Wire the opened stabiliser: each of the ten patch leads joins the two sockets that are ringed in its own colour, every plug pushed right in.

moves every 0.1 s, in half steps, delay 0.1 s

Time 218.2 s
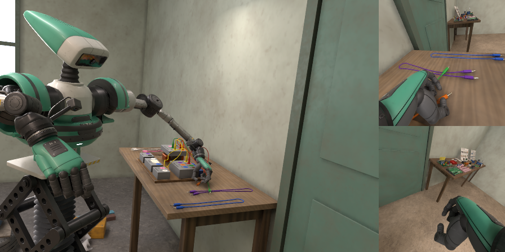C509 R443570408519596523576500435010t517529606i518565608m507544574r490540566l479539559e330524419 L523634621472587460418500558010t517471607i518435607m506457574r490460566l479461559e454544642

L498506506514490492500
L496508507516488489500
L497510505516488489500
L497514505511492493500
L499516502504496498500
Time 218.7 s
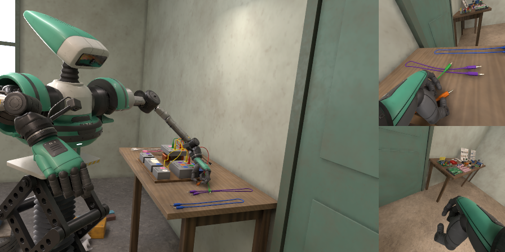C509 R443570408519596523576500435010t517529606i518565608m507544574r490540566l479539559e330524419 L523637623482593469414500550010t517471607i518435607m506457574r490460566l479461559e450539645

L500514500
L500510500
hold
L500502500
Lt500497500i500502501
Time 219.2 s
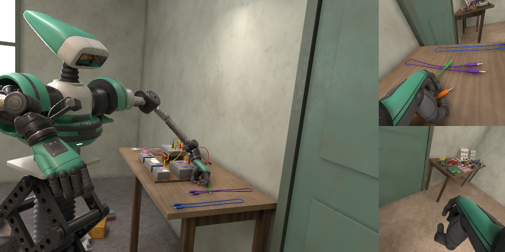C509 R443570408519596523576500435010t517529606i518565608m507544574r490540566l479539559e330524419 L523639623482594470413500550010t517470607i518435607m506457574r490460566l479461559e450540645

Lt500495500i500504501
Li500505500
Li501505500
Li501505500
Li501505500
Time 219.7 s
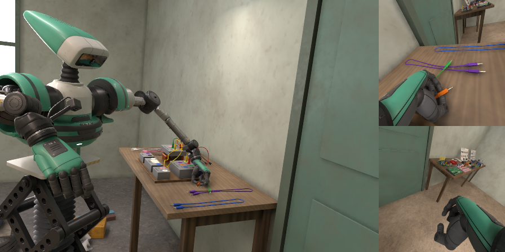C509 R443570408519596523576500435010t517529606i518565608m507544574r490540566l479539559e330524419 L523639623482594470413500550003t518466606i518440608m506457574r490460566l479461559e450540645

Lt500499499i500504498
Lt501489493i502512492m500500498r500500497l500500498
Lt503480487i504519486m500500497
Lt502483490i503516490m500500497r500500497l500500497
Lt502486494i503513493m500500497r500500497
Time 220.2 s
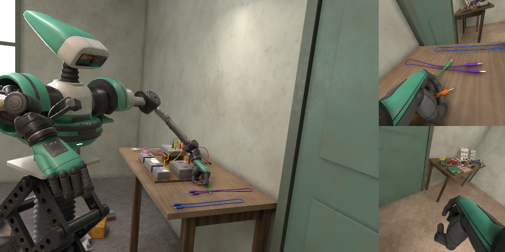C509 R443570408519596523576500435010t517529606i518565608m507544574r490540566l479539559e330524419 L523639623482594470413500550000t518464605i519444607m506457572r490460564l479461558e450540645

L500498500t501490496i502510495m500500497r500500497l501499498
Lm500500497r500500497l501499498
Lm500500497r500500497l501499498
Lm500500497l500500498
Lm500500497r500499497l500500498
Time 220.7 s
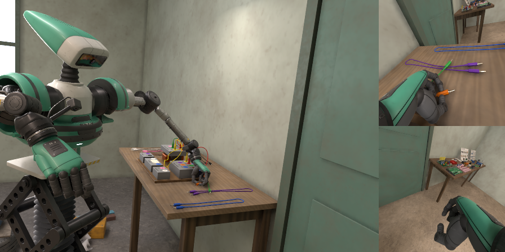C509 R443570408519596523576500435010t517529606i518565608m507544574r490540566l479539559e330524419 L523639623482594470413500550000t517464606i522444607m506457567r490460560l479460554e450540645

L500498500
L500486500t503490495m500499498l500499498
L500468500
L499442502502500497500m500499498r499499499
L496422502504498493500e460458522
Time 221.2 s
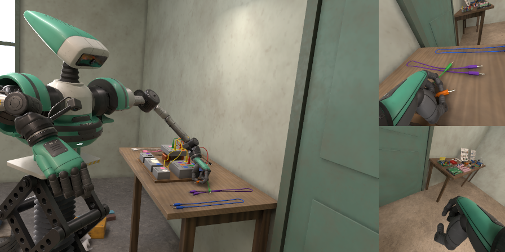C509 R443570408519596523576500435010t517529606i518565608m507544574r490540566l479539559e330524419 L523635623483594470413500550000t517464606i522444608m506456564r490459557l479459551e449538645

L490422508510494488500t503489494i499512493r500499499
L485436512517490477500r500498499l500499500
L481446519526486469500i499511493
L476450523535482463500i499510494
L474452526541478462500t503488494i499511493
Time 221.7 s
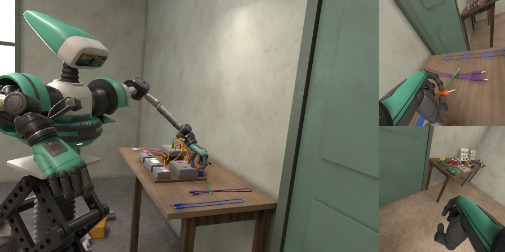C509 R443570408519596523576500435010t517529606i518565608m507544574r490540566l479539559e330524419 L521618627503599485410509543000t518464606i523444607m506455563r490457556l478458551e435524650

L472452525543474466500t503486492i499514491
L476450523545470470500t503483490i504515490
L479452522548468473500t503481489i504517489
L481454523549466479500t503479487i504519487
L481454526549464486500t503478485i505521485
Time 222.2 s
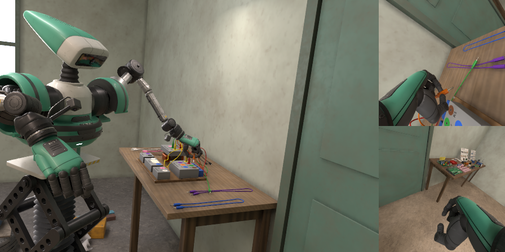C509 R443570408519596522576500435010t517529606i518565608m507544574r490540566l479539559e330524419 L515605635528591529406521526000t519464605i519444607m506455563r490457556l478458551e427502645

L482456529550462492500
L481462530550458496500
L480476532548456502500
L480490535545454507500
L480506542544454513500
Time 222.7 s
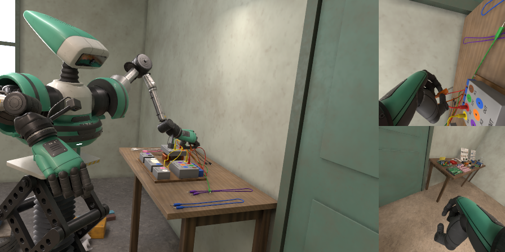C509 R443570408519596522576500435010t517529606i518565608m507544574r490540566l479539559e330524419 L509595644513568572402519500000t519463605i519444607m506455563r490457556l478458551e437495638

L481520545540454518500
L479532544534456521500
L480540539527462522500
L484540533520472517500t502480487i505520486
L488538523513482513500t502484490i504517489m500499499r500500499l500500499
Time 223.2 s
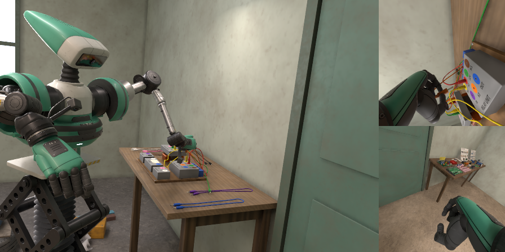C509 R443570408519596523576500435010t517529606i518565608m507544574r490540566l479539559e330524419 L502601655473542587405506468000t519463605i519444607m506455563r490457556l478458551e450514642

L494530513507490507500t501488494i503513493m500499498r500499498
L498522503t500491496i502510495m500499499r500499499
L500510500i502510494
Lm500500501r500500501
hold
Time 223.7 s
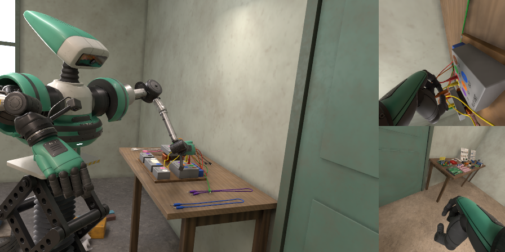C509 R443570408519596523576500435010t517529606i518565608m507544574r490540566l479539559e330524419 L501606657466536587408503462000t518464606i518444608m506454561r490456555l478458550e451525643

hold
hold
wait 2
L500518500503500507500
L499534502505500515500
L499536502504500512500t501489494i502512493r500501500l501500501
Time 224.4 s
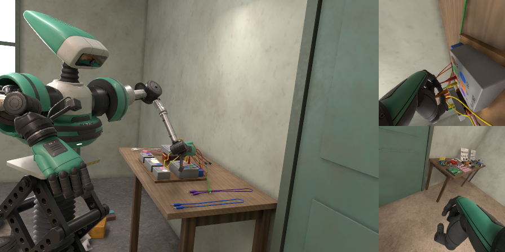C509 R443570408519596523576500435010t517529606i518565608m507544574r490540566l479539559e330524419 L501608657465535587407501462000t518464606i519444608m506454562r490456555l478458550e452527644

L499524502t501490495i502510494
L500516500
L500510500i498511493
L501508498
L500506500
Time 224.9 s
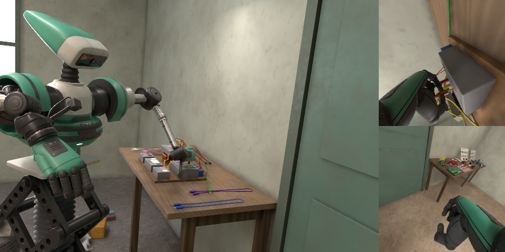C509 R443570408519596523576500435010t517529606i518565608m507544574r490540566l479539559e330524419 L501613657464532588407499462000t518464606i522444608m506454562r490457556l478458551e452535644

Lt501488493i498513490
Lt502485491i498516488m500501501
Lt502483490i499518487
Lt503481488i502519486
Lt503484491i503515490m500500499l500500499
